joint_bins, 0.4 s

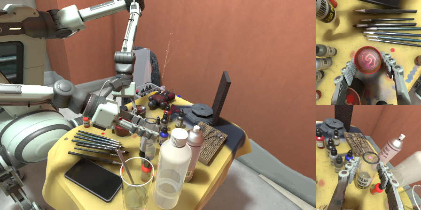R joints 92 18 -104 91 -146 27 -126, 687 161 125, 61 65 -45, 78 -60 19, 49. L joints -53 127 35 118 94 -35 11, 532 191 34, 29 -30 -91, -71 -71 0, 62. Torso joints 231. Camera 933 -146 461, -50 68 -53, 76 64 10

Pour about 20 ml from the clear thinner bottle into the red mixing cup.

112 121 135 93 139 95 133 87 128 128 128 128 128 128 128 123 128
